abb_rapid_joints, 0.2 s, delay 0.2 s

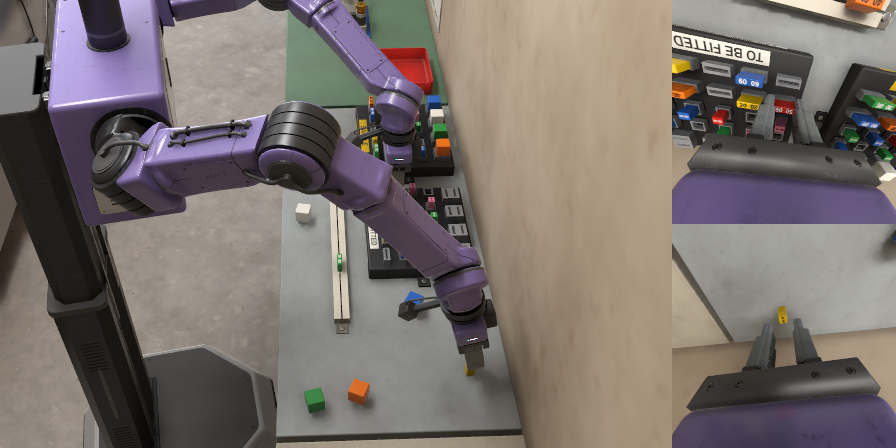R joints 126 29 -3 87 -16 -28 5, 556 -432 919, 22 -2 -97, 10 100 0, 28. L joints 97 5 58 71 87 75 -152, 540 0 923, 0 0 -100, 18 98 0, 28. Torso joints 833. Base. Camera 176 -1152 1987, 15 70 -70, 98 -21 -1
T_ROB_R: MoveAbsJ [125.9,29.4,-3.0,87.1,-16.0,-28.1,5.2], vmax, fine, tool0;
T_ROB_R: g_MoveTo 27.7;
T_ROB_L: MoveAbsJ [97.2,5.2,58.5,70.6,87.4,75.4,-152.4], vmax, fine, tool0;
T_ROB_L: g_MoveTo 27.7;
Set_torso [832.6];
Set_base [0.0,0.0,0.0];

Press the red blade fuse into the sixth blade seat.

T_ROB_R: MoveAbsJ [126.1,29.3,-3.1,87.3,-16.0,-28.1,5.3], vmax, fine, tool0;
T_ROB_L: MoveAbsJ [97.6,5.5,58.6,71.2,87.4,75.7,-152.4], vmax, fine, tool0;
T_ROB_L: g_MoveTo 0.0;
